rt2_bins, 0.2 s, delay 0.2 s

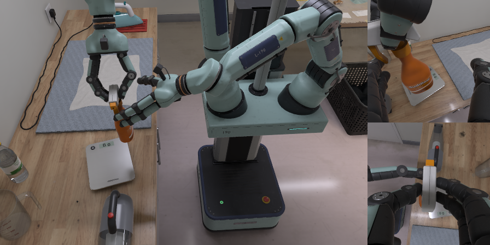R 335 -572 403, 49 3 -87, 5 -100 0, 18, tips 0 -21 176, 15 20 178, -15 20 178. L 294 -527 337, -25 -85 -47, -96 28 1, 152, tips 0 92 177, 15 -94 177, -15 -91 178. Camera 978 -405 972, -67 4 -74, 6 100 0

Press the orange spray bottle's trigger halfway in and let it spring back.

0 128 128 128 128 128 128 249 128 128 128 128 128 128 128 128 128 128 128 128 128 128 128 9 128 128 128 128 129 128 128 128 128
